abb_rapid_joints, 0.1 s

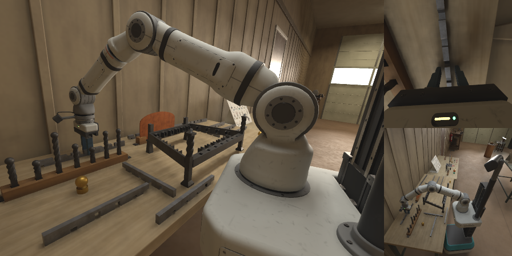R joints 4 61 67 0 52 -78, 741 -47 18, 0 0 -100, 96 -27 0, 34. Torso joints 511. Base. Camera 99 434 329, 35 -90 -26, -92 -38 7
MoveAbsJ [3.8,61.2,67.0,-0.3,52.1,-77.8], vmax, fine, tool0;
g_MoveTo 33.5;
Set_torso [510.9];
Set_base [0.0,0.0,0.0];

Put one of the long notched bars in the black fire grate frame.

MoveAbsJ [3.8,61.2,67.1,-0.3,52.0,-77.8], vmax, fine, tool0;
g_MoveTo 0.0;
